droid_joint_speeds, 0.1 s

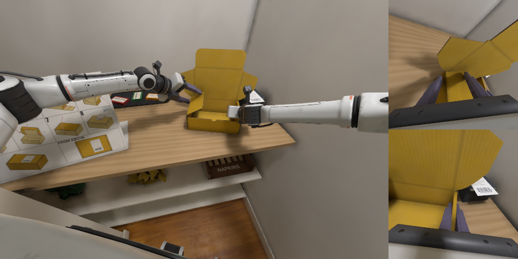R joints 100 15 -126 80 -144 44 -80, 717 -74 890, 82 7 -57, 9 -100 0, 9. L joints 91 45 -99 85 86 -28 63, 695 147 957, 66 -48 -58, 6 -73 68, 70. Torso joints 322. Base. Head 13 45. Camera 149 18 1293, 69 16 -71, 22 -98 0

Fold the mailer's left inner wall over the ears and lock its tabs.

[0.00, 0.00, 0.00, 0.00, 0.00, 0.00, 0.00, 1.00, 0.23, -0.28, -0.14, -0.04, -0.42, -0.49, 0.27, 0.46, 0.000, 0.000, 0.000, 0.00, 0.00, 0.00]
